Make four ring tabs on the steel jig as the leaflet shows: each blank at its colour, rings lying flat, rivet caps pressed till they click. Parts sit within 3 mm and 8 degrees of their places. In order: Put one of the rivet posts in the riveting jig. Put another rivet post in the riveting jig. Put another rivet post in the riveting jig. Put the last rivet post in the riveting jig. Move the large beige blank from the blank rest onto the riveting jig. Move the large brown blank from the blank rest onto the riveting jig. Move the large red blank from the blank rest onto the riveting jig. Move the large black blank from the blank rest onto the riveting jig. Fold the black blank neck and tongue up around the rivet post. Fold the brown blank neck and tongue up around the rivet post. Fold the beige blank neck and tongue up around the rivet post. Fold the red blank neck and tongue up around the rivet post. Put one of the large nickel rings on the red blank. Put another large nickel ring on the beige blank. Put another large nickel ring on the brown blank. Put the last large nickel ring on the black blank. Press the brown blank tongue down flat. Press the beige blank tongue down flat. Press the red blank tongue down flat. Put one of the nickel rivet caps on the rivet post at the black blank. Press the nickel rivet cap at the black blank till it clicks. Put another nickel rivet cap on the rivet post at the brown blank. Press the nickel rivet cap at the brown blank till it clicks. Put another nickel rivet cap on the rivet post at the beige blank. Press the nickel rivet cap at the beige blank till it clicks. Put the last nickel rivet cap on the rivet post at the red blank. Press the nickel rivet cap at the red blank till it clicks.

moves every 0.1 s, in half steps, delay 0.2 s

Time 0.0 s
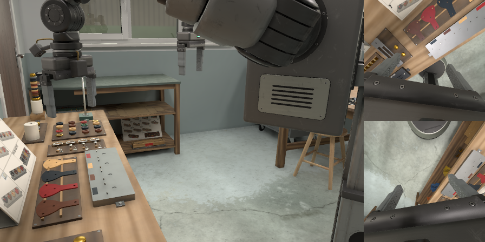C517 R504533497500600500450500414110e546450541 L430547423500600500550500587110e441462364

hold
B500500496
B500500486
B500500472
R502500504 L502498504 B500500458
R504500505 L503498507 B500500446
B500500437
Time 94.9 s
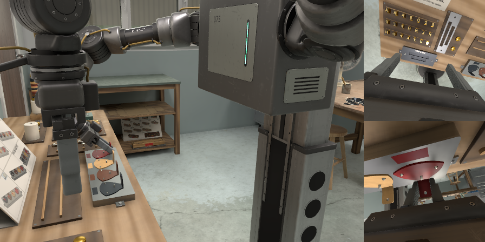C517 R432607504566570525465500594032e422511509 L458547341500600500461500592110e511462315

hold
R500488500497500508500
R502470501492500523500
R502454501487500535500
R500448500484500540500
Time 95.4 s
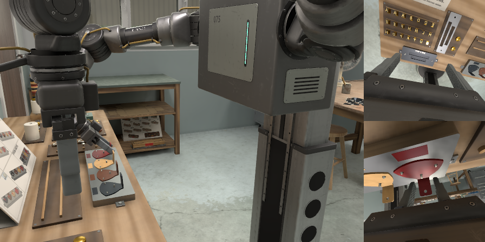C517 R432605504564573524464500593042e422510511 L458547341500600500461500592110e511462315

R490454512484500535489
R474466533488500530500
R458484558488500526500
R443502578488500526500
R437516590489498528500
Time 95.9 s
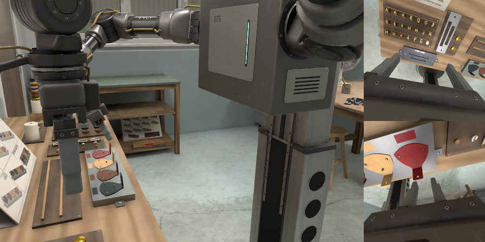C517 R430595507540590516464500593031e427495538 L458547341500600500461500592110e511462315

R435526589489498531500
R437532588489498531500e554522582 Le500500500
R438536586488498530500e557534577
R447532575490498527500
R462526556493498522500
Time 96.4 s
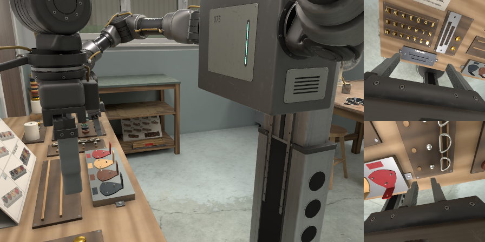C517 R413600530514599505463500593031e438496559 L458547341500600500461500592110e511462315

R476516534496498514500
R486508517497500508500
R494504506
hold
hold
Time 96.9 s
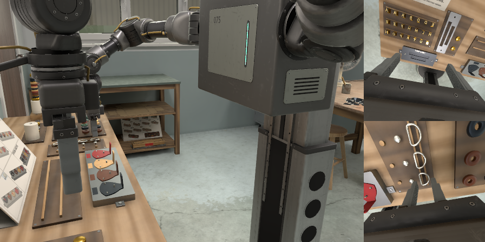C517 R405605541501600500462500593031e446500569 L458547341500600500461500592110e511462315

hold
hold
R500508500500504500500
R500518500500506500500
R500524500
R500520500
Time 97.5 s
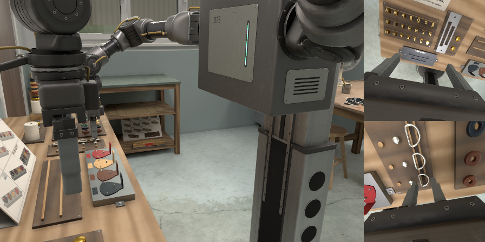C517 R405606541501600500464500593031e446501569 L458547341500600500461500592110e511462315

R502514501
hold
R500502500
hold
R500500500500500500483
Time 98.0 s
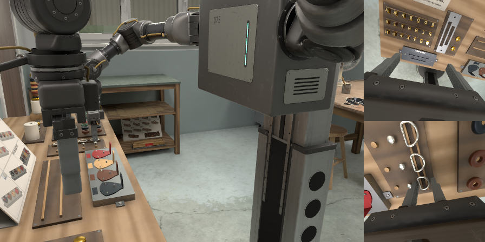C517 R405610541501600500465500594031e445503568 L458547341500600500461500592110e511462315

hold
hold
hold
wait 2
R500488500
R501476498500502500500
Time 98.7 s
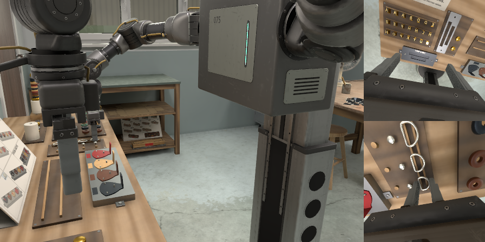C517 R405610541501600500465500594025e445503568 L458547341500600500461500592110e511462315

R504472493499512502500
R510474488499524502500
R516480479499532502500
R520482472498536499500
R522486466498538499500
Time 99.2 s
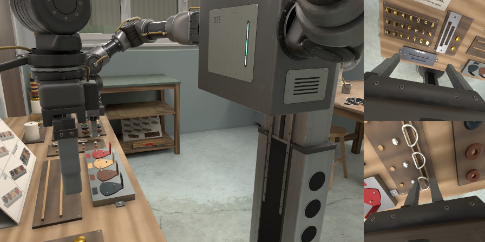C517 R406605540500600500473500596025e447501570 L458547341500600500461500592110e511462315

R523486465497540501500
R524486466497540501500
R525486469497540501500
R525488469497540501500
R524490466497538501500
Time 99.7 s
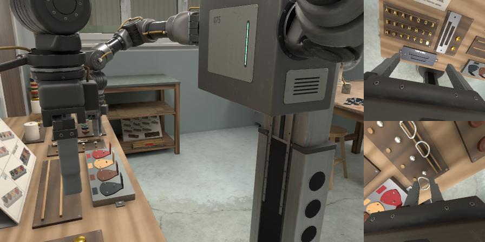C517 R412601531499600498510502600025e448501571 L458547341500600500461500592110e511462315

R523490465498538499500
R524490466498540499500e491492492
R524490466497540501500
R524490466497538501500
R524492466497538501500
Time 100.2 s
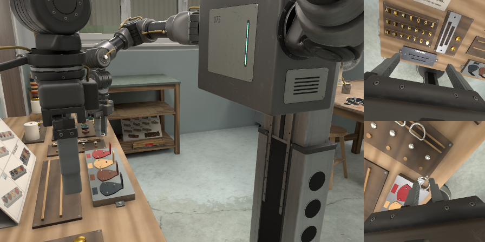C517 R418598523497600497543504590025e448500571 L458547341500600500461500592110e511462315

R524492466499540502500
R524492466497540501500
R524492466498540499500
R524494466498540499500
R524498466499540502500
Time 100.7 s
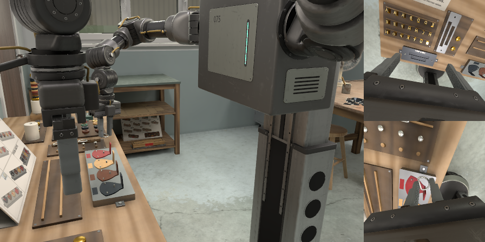C517 R424596514495600496571506570025e446500568 L458547341500600500461500592110e511462315

R525502464497538501500
R523504467497536501500
R519506474498530499500
R511506483500520500500
R505504492500512500500
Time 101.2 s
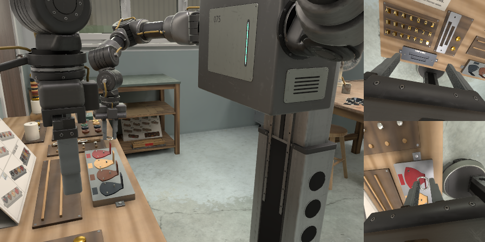C517 R430596505493600497590507543025e441501563 L458547341500600500461500592110e511462315

R502502497
hold
hold
hold
R502504501e498496499
R503508502
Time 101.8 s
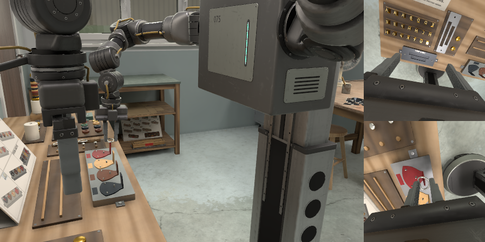C517 R431597504493600497593507536025e439502561 L458547341500600500461500592110e511462315

R502512501
R503516499
R500524500
R498530499
R498534499
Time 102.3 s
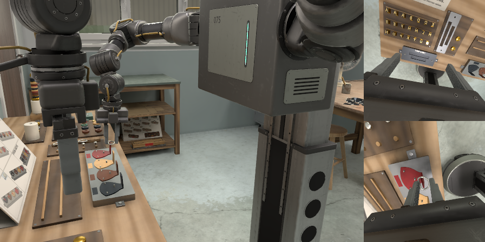C517 R432600504493600497593507536025e439503560 L458547341500600500461500592110e511462315

R498532499499500502500
R500524500
R502514501
R502508501
hold
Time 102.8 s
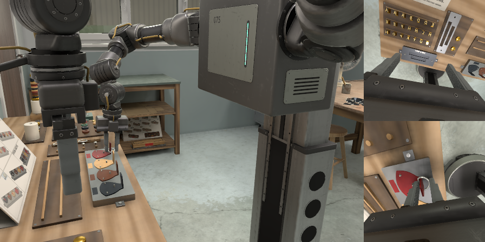C517 R432607504493600497593508536025e439507559 L458547341500600500461500592110e511462315

hold
hold
R502500501500500500510
R500500500500500500508
hold
hold
